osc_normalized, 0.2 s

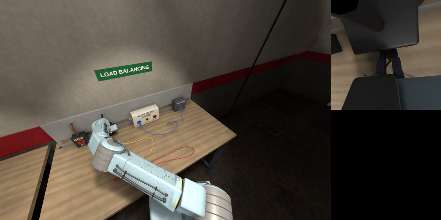R 653 482 58, 45 13 -88, 29 -96 0, 11. Base. Camera 24 166 745, 75 -17 -64, -22 -98 0

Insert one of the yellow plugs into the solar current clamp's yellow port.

[0.000, 0.000, 0.000, 0.000, 0.000, 0.000, 0.39, 0.000, 0.000, 0.000]
